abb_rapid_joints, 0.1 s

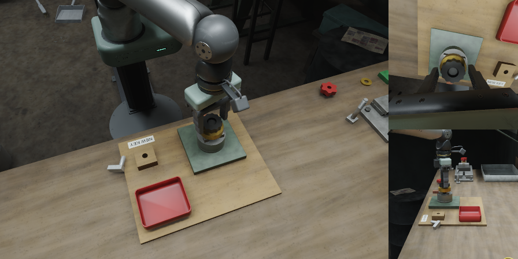R joints 19 49 55 75 -39 76 -160, 638 119 114, 0 0 -100, 26 -97 0, 60. Torso joints 450. Camera 995 -40 622, -56 18 -81, 33 94 -2
MoveAbsJ [19.3,48.8,55.5,74.7,-39.5,76.0,-159.6], vmax, fine, tool0;
g_MoveTo 59.7;
Set_torso [450.3];

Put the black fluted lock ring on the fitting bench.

MoveAbsJ [17.0,46.5,50.0,74.8,-35.2,74.1,-137.0], vmax, fine, tool0;
